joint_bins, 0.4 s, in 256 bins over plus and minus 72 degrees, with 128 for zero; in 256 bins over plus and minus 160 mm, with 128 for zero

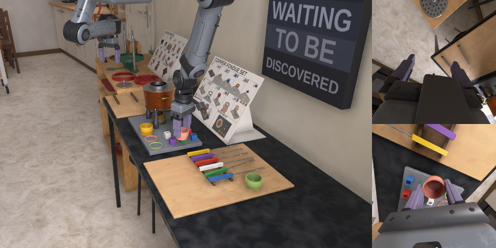R joints -14 80 -70 118 -9 -34 -20, 55 -371 87, -2 5 -100, -93 -38 0, 53. L joints -35 -11 33 130 64 -101 -66, 100 430 196, 0 0 -100, 50 -87 0, 94. Torso joints 583. Base. Camera -572 -1331 633, 51 76 -41, 83 -56 1

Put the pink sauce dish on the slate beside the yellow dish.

122 106 111 134 166 98 104 122 128 128 128 128 128 128 128 255 127 128 128 128
